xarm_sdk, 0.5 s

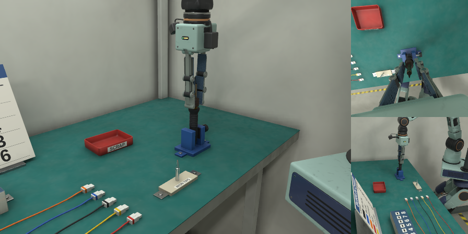R 406 216 144, 0 -1 -100, 57 -82 1, 33. Camera -281 518 361, 88 -32 -34, -34 -94 1
arm.set_servo_cartesian([406.1, 216.2, 143.9, 179.6, 0.1, 35.1])
arm.set_gripper_position(202)

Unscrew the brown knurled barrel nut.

arm.set_servo_cartesian([405.9, 216.7, 143.9, 179.6, 0.1, 33.6])
arm.set_gripper_position(0)
